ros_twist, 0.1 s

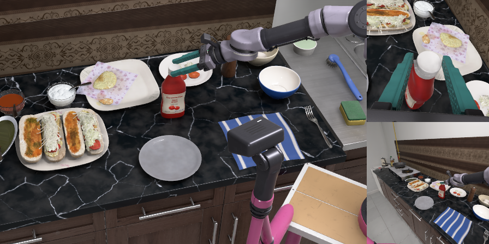R 405 684 207, -27 82 -51, 91 40 15, 44. Camera -982 -34 1425, 66 32 -68, 47 -88 4

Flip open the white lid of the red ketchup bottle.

twist: {linear: {x: 0.001, y: 0.008, z: 0.009}, angular: {x: -0.30, y: 0.36, z: 0.00}}
gripper: {position: 0.036}
